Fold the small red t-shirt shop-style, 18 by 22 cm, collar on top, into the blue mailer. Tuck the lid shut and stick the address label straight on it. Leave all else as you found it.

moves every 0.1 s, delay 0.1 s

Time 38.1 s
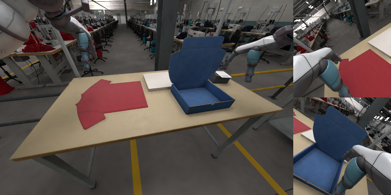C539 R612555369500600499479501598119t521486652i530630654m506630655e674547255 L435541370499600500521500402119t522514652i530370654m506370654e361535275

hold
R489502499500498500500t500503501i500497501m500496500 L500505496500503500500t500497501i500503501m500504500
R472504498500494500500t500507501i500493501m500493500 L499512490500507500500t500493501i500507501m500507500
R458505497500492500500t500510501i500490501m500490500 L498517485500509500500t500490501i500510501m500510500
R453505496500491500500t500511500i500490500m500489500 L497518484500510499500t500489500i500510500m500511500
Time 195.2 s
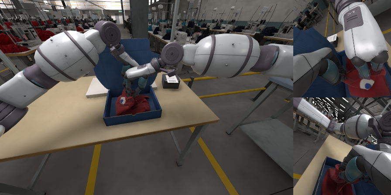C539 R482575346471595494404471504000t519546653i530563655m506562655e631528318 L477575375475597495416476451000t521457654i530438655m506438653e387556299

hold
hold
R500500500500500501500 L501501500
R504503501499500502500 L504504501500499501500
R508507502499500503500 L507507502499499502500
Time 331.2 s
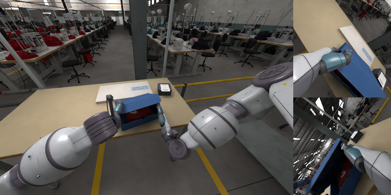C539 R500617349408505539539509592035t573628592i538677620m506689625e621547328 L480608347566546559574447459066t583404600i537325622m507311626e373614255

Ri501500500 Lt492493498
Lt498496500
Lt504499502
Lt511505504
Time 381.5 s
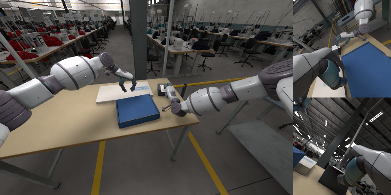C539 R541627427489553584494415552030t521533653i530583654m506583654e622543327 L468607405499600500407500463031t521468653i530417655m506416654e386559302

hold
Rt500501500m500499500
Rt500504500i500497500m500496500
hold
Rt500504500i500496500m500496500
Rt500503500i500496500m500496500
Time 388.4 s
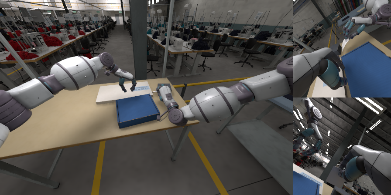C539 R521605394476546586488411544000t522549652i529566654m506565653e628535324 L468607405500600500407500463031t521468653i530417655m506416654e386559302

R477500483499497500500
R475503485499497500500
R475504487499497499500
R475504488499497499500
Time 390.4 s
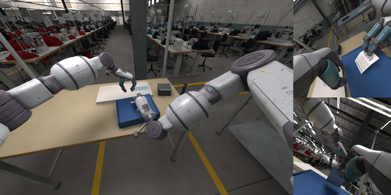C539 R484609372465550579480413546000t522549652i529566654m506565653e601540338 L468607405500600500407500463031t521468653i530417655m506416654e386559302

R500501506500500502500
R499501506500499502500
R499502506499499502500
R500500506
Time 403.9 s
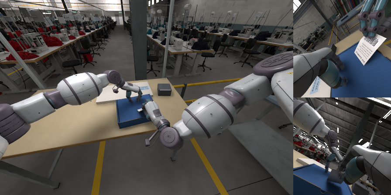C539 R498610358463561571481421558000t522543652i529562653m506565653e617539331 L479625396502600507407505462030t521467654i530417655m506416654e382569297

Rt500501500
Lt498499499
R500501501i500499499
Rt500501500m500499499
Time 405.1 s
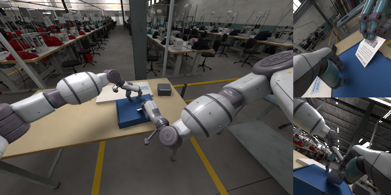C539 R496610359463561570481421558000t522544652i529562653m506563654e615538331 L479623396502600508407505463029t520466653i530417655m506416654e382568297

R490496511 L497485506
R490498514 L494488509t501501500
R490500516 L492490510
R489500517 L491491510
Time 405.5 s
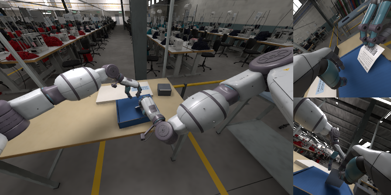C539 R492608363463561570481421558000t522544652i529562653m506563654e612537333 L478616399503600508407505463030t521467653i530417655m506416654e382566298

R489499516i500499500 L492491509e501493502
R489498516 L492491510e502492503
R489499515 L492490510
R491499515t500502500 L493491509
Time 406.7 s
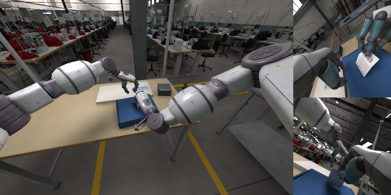C539 R485608374463561570481421558000t522544653i529561654m506563654e606535336 L472610405503600508407505463030t521467653i530417655m506416654e384562300

Rt500504499i500497499
Rt500505498
Ri500496498
Rt500506498i500495498m500497499
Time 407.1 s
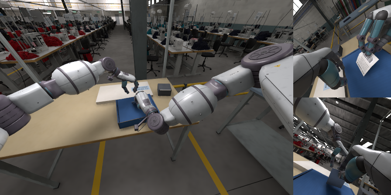C539 R485607374463561570481421558000t522544653i530562654m506563654e606535336 L472610405503600508407505463030t521467653i530417655m506416654e384562300

R500499500
R500496500i500496499
R500494500m500498500
R499495501500500501500
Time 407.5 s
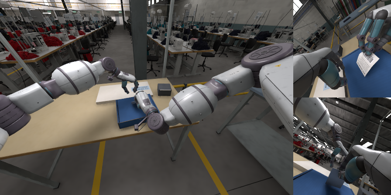C539 R485607374463561570481421558000t522544653i530561654m506562654e606534336 L472610405503600508407505463030t521467653i530417655m506416654e384562300

R499498503500500502500
R499501505500500503500
R499502506500500504500
R499501506500500504500
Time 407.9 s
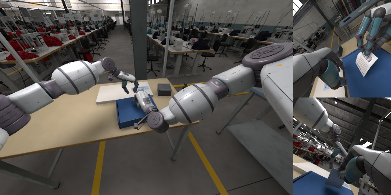C539 R484606375462560570483421558000t522544653i530561654m505562655e606535336 L472610405503600508407505463030t521467653i530417655m506416654e384562300

R499501506500500504500
R499501506500500503500
R499501505500500503500
R499501505500500504500
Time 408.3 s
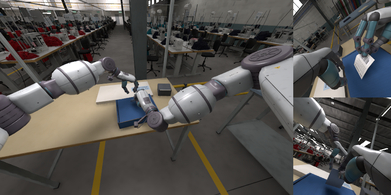C539 R483606377459558570488420559000t522544653i530561654m505562655e606537336 L472610405502600508407505463030t521467653i530417655m506416654e384562300

R499501505500500504500
R499502505500500503500
R499503503501500502500
R499506500
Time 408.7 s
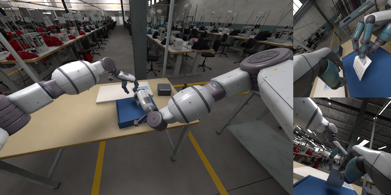C539 R483606379456556570492420559000t522544653i530561654m505562655e606538336 L472610405502600508407505463030t521467653i530417655m506416654e384562300

R500507499501500501500
R500507499
R500506500501500500500
R500505500502500500500
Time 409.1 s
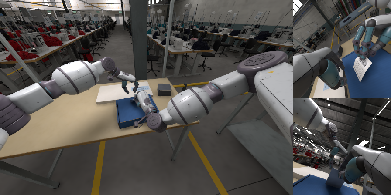C539 R483609379455554571493419558000t522544653i530561654m505562655e606541336 L472610405502600508407505463030t521467653i530417655m506416654e384562300

R500506500
R500507499
R501506498
R501505497
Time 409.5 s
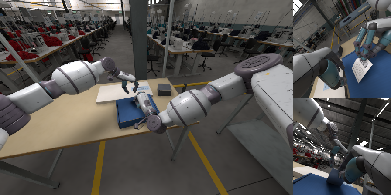C539 R483611379455553572493418556000t522544653i530561654m505562655e604543337 L472610405502600508407505463030t521467653i530417655m506416654e384562300

R501505496
R501505496
R501505497
R501505498
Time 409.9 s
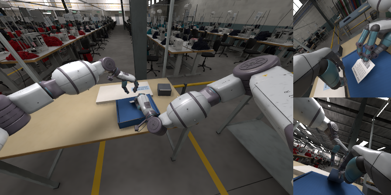C539 R483613378455553572493418556000t522544653i530561654m505562655e604544337 L472610405502600508407505463030t521467653i530417655m506416654e384562300

R501505497
R501505497
R501505497
R501506497e501508499
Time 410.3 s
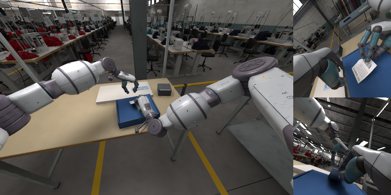C539 R484615377455553572493418556000t522544653i530561654m505562655e604546337 L472610405503600508407505463030t521467653i530417655m506416654e384562300

R500505498
R500505498
R500503499499500500500
R501505498
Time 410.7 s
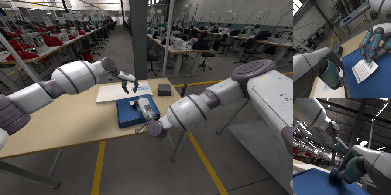C539 R484617376455553572493418556000t522544653i530561654m505562655e604548337 L472610405502600508407505463030t521467653i530417655m506416654e384562300

R501504499499500499500
R500505498499500499500
R500504499498500500500
R500504498
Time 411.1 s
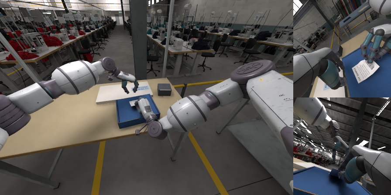C539 R484619375456555571492419558000t522544653i530561654m505562655e604548337 L472610405502600508407505463030t521467653i530417655m506416654e384562300

R501504499499500500500
R500504499499500499500
R500504500
R500504499499500499500
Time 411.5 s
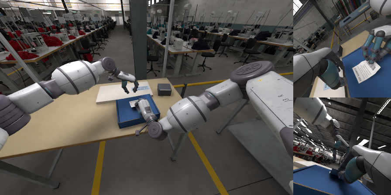C539 R484621374456556570492420559000t522544653i530561654m505562655e604549337 L472610405502600508407505463030t521467653i530417655m506416654e384562300

R501505499498500500500
R501504500
R500504500499500500500
R500504500499500499500
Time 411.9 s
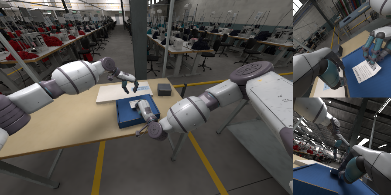C539 R484623374456558569492421561000t522544653i530561654m505562655e604549337 L472610405503600508407505463030t521467653i530417655m506416654e384562300

Rt501507498m501497498
hold
R500500500t501508498
Rt501509498i499496499m500496498
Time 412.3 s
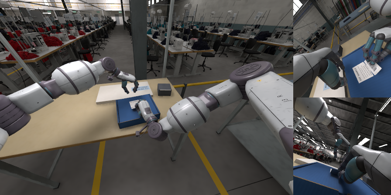C539 R484624374456559568491422561000t522544653i530560654m506563655e604549337 L472610405503600508407505463030t521467653i530417655m506416654e384562300

Rt501510497i499495498
R500500500500501500500m500495497
R500500500500502500500
R500500500500503500500i500497499
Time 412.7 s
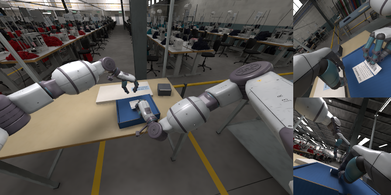C539 R484624374457559568491422561000t522544653i529559654m505563655e604550337 L472610405502600508407505463030t521467653i530417655m506416654e384562300

R500500500500503500500
R499501500500503500500
hold
R500500500
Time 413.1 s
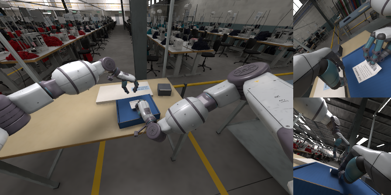C539 R484624374459559570494422562000t522544653i529560654m505563655e602551338 L472610405502600508407505463030t521467653i530417655m506416654e384562300

hold
hold
R499500500
hold
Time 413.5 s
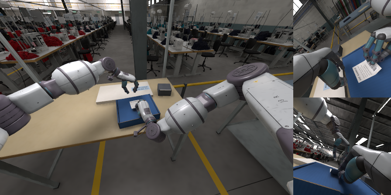C539 R484624374460559570494422562000t522544653i529560654m505563655e602551338 L472610405503600508407505463030t521467653i530417655m506416654e384562300

R498500500
R498500499
R498500499
hold
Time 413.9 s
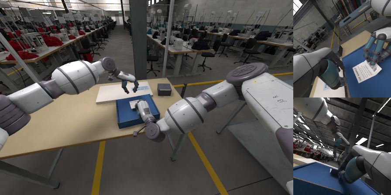C539 R484624374460559570494422562000t522544653i529560654m505563654e601551338 L472610405502600508407505463030t521467653i530417655m506416654e384562300

R499500500
hold
hold
hold
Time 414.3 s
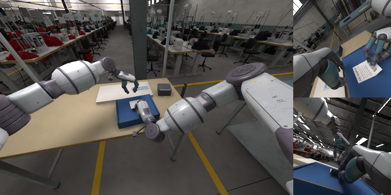C539 R483624374460558570494422562000t522544653i529560654m505563654e601551338 L472610405502600508407505463030t521467653i530417655m506416654e384562300

hold
L502505496t500497500i500503500m500503500
L505509491499500501500t500495500i500505500m500505500
L506512488i500505500
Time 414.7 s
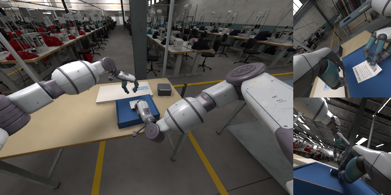C539 R483623374460558570494422562000t522544653i529560654m505563654e601551338 L472610405503600508407505463029t521467653i530417655m506417654e384562300

L507510488499500502500t500496500i500505500m500505500
L506512489498500502500t500496500m500504500
L507511489t500498500m500501500
L506512489498500501500t501492498i500506498m500502499
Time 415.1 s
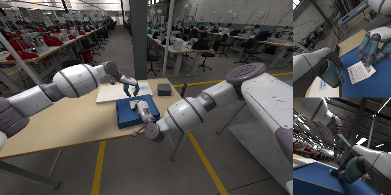C539 R483623374460558570494422562000t522544653i529560654m505563654e601551338 L475615400500600506407502462018t521461653i530424655m506423654e383564299

L505511489t500499500i500501500m500501500e498500498
L503511493t500497499i500502499
L501510498t500494498i500503499m500503499
L500512499t499502501i500498501m499500500
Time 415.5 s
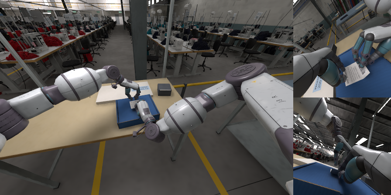C539 R483624374460558570494422562000t522544653i529560654m505562654e601551338 L477620396499600504407501462012t522458653i530427654m506425654e382565298

L500509500i500497501m500499500
L500506500
hold
hold
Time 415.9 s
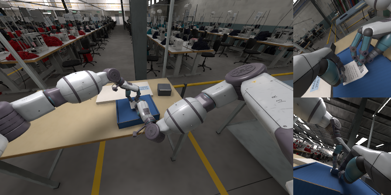C539 R483624374460559570494422562000t522544653i529560654m505562654e601551338 L477624395499600504407501462014t521459653i530425654m506425654e382567298

hold
L500501501
L500503501
L500504500
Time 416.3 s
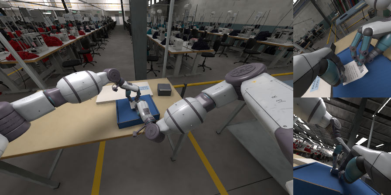C539 R483624374460558570494422562000t522544653i529560654m505562654e601551338 L477624396499600504407501462014t521459653i530425654m506424654e382567298

L500505500
L500505500
L500506500
hold
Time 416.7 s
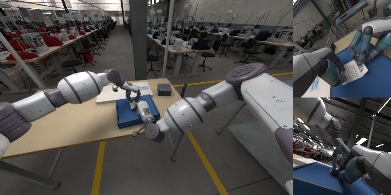C539 R483624374460558570494422562000t522544653i529560654m505562654e601551338 L477625396499600504407501462014t521459653i530425654m506424654e383568298

hold
Lt501500500
hold
hold
L500506500
Lt501501500
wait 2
L500497499499500500500
L501494497499501499500
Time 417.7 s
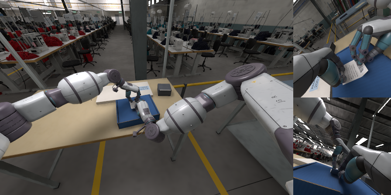C539 R483624374460558570494422562000t522544653i529560654m505562654e601551338 L477625396499600504407500462014t521459653i530425654m506424654e383568298

L503495492498501499500
L504500487498500499500
L504502485498500499500t499500500
L504502486498500499500
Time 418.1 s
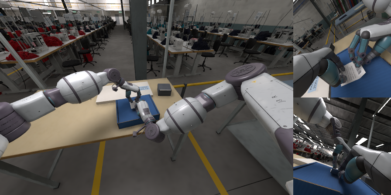C539 R483624374460559570494422562000t522544653i529560654m505562654e601551338 L478624393499600502407500463015t522460653i530425654m506424654e382568297

L502501492
L501501497
hold
hold
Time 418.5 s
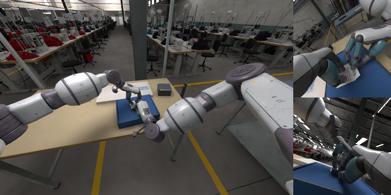C539 R483624374460558570494422562000t522544653i529560654m505562654e601551338 L479624389500600500407500463015t521460653i530425654m506424654e381568296

hold
hold
L500502500
L500504500
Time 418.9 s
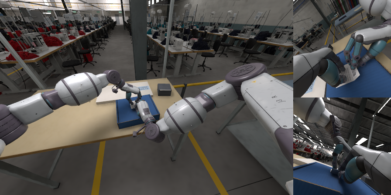C539 R483624374460559570494422562000t522544653i529560654m505562654e601551338 L479625389500600500407500463015t521460653i530425654m506424654e381568296

L500505500
L500505500
L500506500
hold
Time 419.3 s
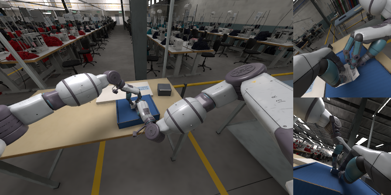C539 R483624374460558570494422562000t522544653i529560654m505562654e601551338 L479626389500600500407500463015t521460653i530425654m506424654e381569296

L500505500
hold
hold
Lt500499500
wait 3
R500500501t500505498i500498499m500498499
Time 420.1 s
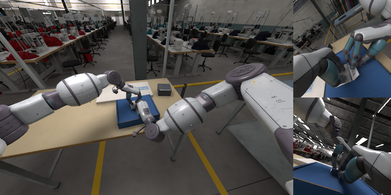C539 R483624374460558570494422562000t522544653i529560654m505562654e601551338 L479626389500600500407500463014t521459653i530425654m506424654e381569296

Rt500501500i500501500m500499500 Lt500500501
R500499502t500499500m500501500
hold
R499499503t500500499i500503501m500502500
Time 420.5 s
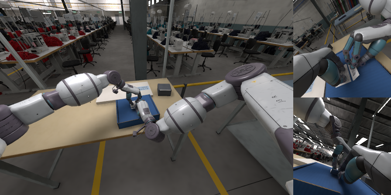C539 R483624374460558570494422562000t522542653i529559653m505563654e601551338 L479626389500600500407500463014t521459654i530425654m506424654e381569296

Rt500500499i500504501m500502500
R499499503t500496500i500511502m500506500
Rt500492500i500519501m500512500 Lt501500500
R500499502t500490500i500521500m500512500
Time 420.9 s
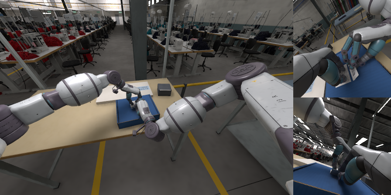C539 R483623375460558570494422562004t521540652i529561654m505567654e601551338 L479625389500600500407500463014t521459654i530425654m506424654e381569296

R500499502t501490500i501512499
Rt501493501
hold
Ri500499500 Lt501500499
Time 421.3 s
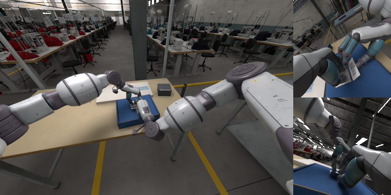C539 R483622375460558570494422562026t521531653i530578655m505577654e601550338 L479626389500600500407500463014t521459654i530425654m506424654e381569296

Rt501497501
hold
Rt501498501
hold
Rt501498501 Lt500497500i500502500m500501500
Rt501498501 L500505500t501493499i500504499m500502500
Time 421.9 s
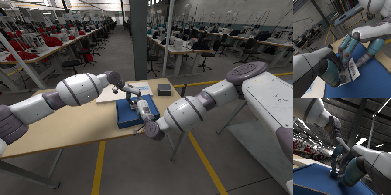C539 R483622375460559570494422562025t521532653i530577655m505577654e601550338 L479626389500600500407500463015t521460653i530425654m506424654e381569296

Lt501491498i500505498m500502499
R499502500t501499500 Lt501492498i500504499m500502499
R500501499 Lt500497499i500501500m500501500
R500501498 L500505501t500500501i500498501
